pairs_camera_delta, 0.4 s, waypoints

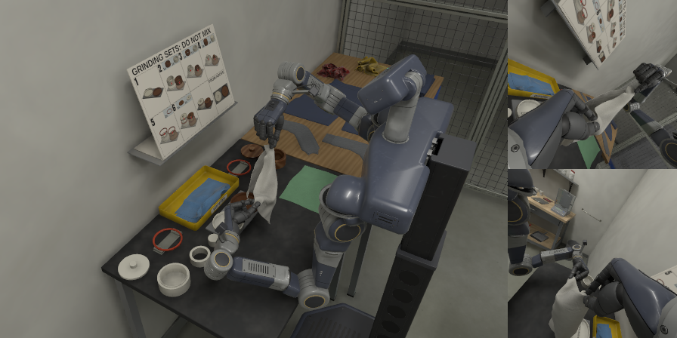R 53 -75 1311, -4 92 39, -61 29 -74, 0, tips 15 31 124, 18 46 124, 7 44 67, -10 42 60, -21 41 54. L 3 106 1305, 81 -42 41, 58 53 -62, 0, tips 14 -40 125, 16 -53 126, 6 -45 63, -10 -43 56, -22 -42 51. Base. Camera 1170, 1 -78 -63

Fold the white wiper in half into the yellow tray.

R: position x=+2 y=+0 z=+21 rotation rx=-0.1 ry=+8.6 rz=+7.5 thumb thumb_x=+0 thumb_y=+4 thumb_z=-1 index index_x=+0 index_y=-3 index_z=-1 middle middle_x=+0 middle_y=+0 middle_z=+0 ring ring_x=+0 ring_y=+0 ring_z=+0 little little_x=+0 little_y=+0 little_z=-1 | L: position x=-8 y=-7 z=-5 rotation rx=-4.3 ry=-8.8 rz=+2.6 grip=+1 thumb thumb_x=+2 thumb_y=-13 thumb_z=-4 index index_x=+2 index_y=+13 index_z=-5 middle middle_x=+0 middle_y=+1 middle_z=+0 ring ring_x=+0 ring_y=+0 ring_z=+0 little little_x=+1 little_y=+1 little_z=+1
